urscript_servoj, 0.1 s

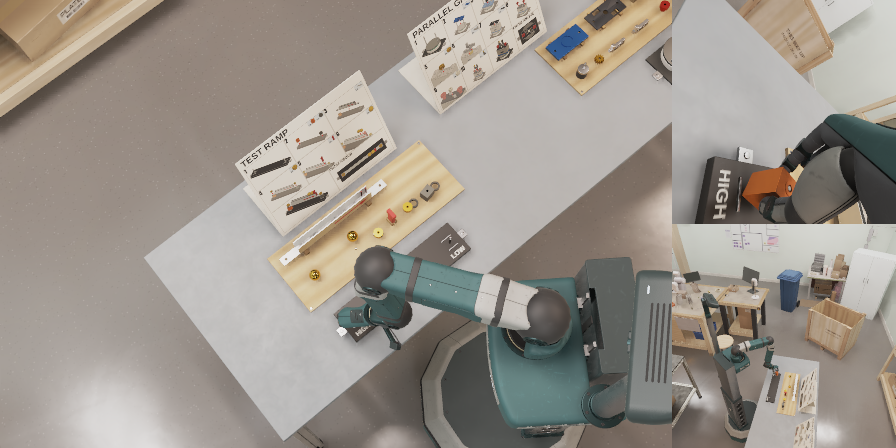R joints 20 81 111 -52 -25, 460 -144 56, 0 -27 -96, 100 -1 1, 12, tips 15 28 124, 15 65 125, 6 45 63. Torso joints 975. Base. Camera 360 371 2363, 6 -32 -95, -100 5 -8
servoj([0.3440, 1.4206, 1.9312, -0.9081, -0.4292])
rq_move(223)
set_thumb([0.015, 0.028, 0.124])
set_index([0.015, 0.065, 0.125])
set_middle([0.006, 0.045, 0.063])
set_torso([0.975])
set_base([0.000, 0.000, 0.0000])

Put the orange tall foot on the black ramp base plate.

servoj([0.3719, 1.4132, 1.9144, -0.8431, -0.1006])
rq_move(255)
set_thumb([0.015, 0.039, 0.121])
set_index([0.017, 0.053, 0.122])
set_base([0.000, 0.000, 0.0001])
